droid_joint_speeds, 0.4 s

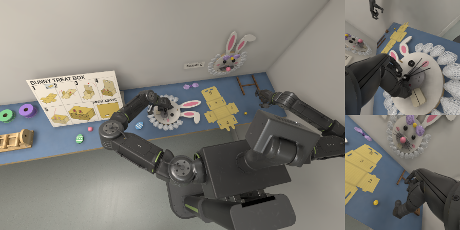R joints 110 101 -116 138 57 -60 45, 390 -348 152, 0 0 -100, 100 0 0, 31, tips 13 9 91, 13 69 91, 5 37 62, -9 34 56, -18 32 50. L joints 83 56 -106 97 122 -47 -72, 472 183 48, 3 -4 -100, 4 100 -4, 17, tips 14 -17 91, 14 -58 92, 5 -37 61, -9 -34 54, -18 -33 48. Torso joints 764. Base. Camera 20 296 1019, 39 -14 -91, -20 -98 7

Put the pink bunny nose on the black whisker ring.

[0.00, 0.00, 0.00, 0.00, 0.00, 0.00, 0.00, 0.61, 0.000, 0.000, 0.000, 0.000, 0.000, 0.000, 0.000, 0.000, 0.000, 0.000, 0.000, 0.000, 0.000, 0.000, 0.000, 0.09, 0.05, 0.06, 0.07, -0.02, -0.10, 0.10, 0.82, 0.000, 0.000, 0.000, 0.000, 0.000, 0.000, 0.000, 0.000, 0.000, 0.001, 0.001, 0.003, -0.001, 0.000, 0.003, 0.000, 0.000, 0.000, 0.000]
